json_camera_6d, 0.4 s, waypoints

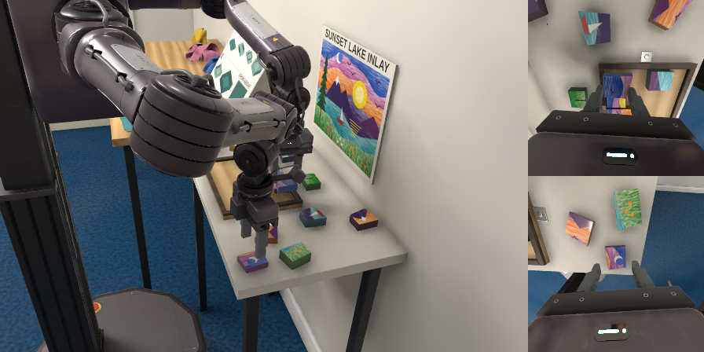R -22 133 886, -4 85 53, 45 49 -75, 57. L 53 1 1085, -4 85 53, -97 9 -22, 45. Base. Camera 1445, 4 -85 -53
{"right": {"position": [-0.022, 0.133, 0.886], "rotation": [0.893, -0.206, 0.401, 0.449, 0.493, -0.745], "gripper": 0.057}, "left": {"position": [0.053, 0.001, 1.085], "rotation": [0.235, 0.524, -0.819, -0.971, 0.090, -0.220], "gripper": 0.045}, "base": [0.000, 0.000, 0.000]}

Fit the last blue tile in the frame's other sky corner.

{"right": {"position": [-0.021, 0.134, 0.886], "rotation": [0.903, -0.195, 0.383, 0.428, 0.498, -0.755], "gripper": 0.057}, "left": {"position": [0.054, 0.003, 1.085], "rotation": [0.234, 0.521, -0.821, -0.971, 0.091, -0.220], "gripper": 0.036}, "base": [0.000, 0.001, 0.000]}
